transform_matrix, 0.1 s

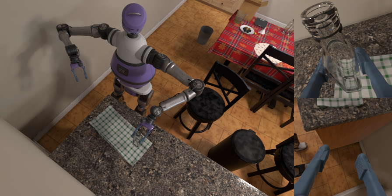R 441 -167 186, 28 50 -82, 87 -50 0, 50. L 585 436 185, 90 -4 -43, -4 -100 0, 45. Camera 927 593 1249, -50 -21 -84, -54 84 11
right matrix: 0.411 0.866 0.285 0.441 0.709 -0.500 0.498 -0.167 0.574 -0.003 -0.819 0.186; gripper: 0.050
left matrix: 0.426 -0.043 0.904 0.585 -0.017 -0.999 -0.040 0.436 0.905 0.001 -0.426 0.185; gripper: 0.045

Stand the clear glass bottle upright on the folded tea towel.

right matrix: 0.411 0.866 0.284 0.440 0.709 -0.499 0.498 -0.168 0.574 -0.003 -0.819 0.186
left matrix: 0.419 -0.149 0.896 0.581 -0.060 -0.989 -0.136 0.382 0.906 0.003 -0.423 0.186; gripper: 0.020
